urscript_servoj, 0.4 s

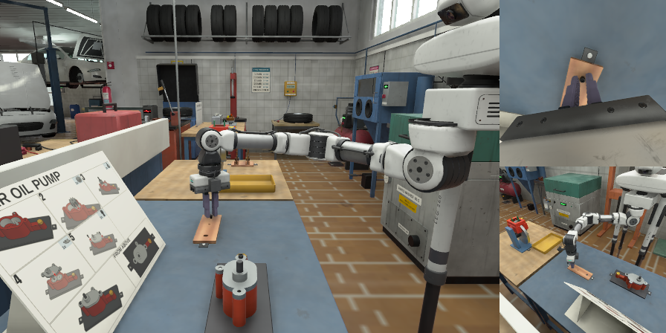R joints 58 89 -84 85 89 -96 -98, 797 -155 28, 0 0 -100, -82 -57 0, 14. Torso joints 538. Base. Camera 605 741 383, 8 -97 -23, -100 -8 0
servoj([1.0084, 1.5550, -1.4698, 1.4776, 1.5505, -1.6722, -1.7076])
rq_move(224)
set_torso([0.538])
set_base([0.000, 0.000, 0.0000])

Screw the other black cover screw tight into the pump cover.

servoj([1.0079, 1.5537, -1.4708, 1.4767, 1.5491, -1.6713, -1.7080])
rq_move(243)
set_base([0.000, 0.000, -0.0001])
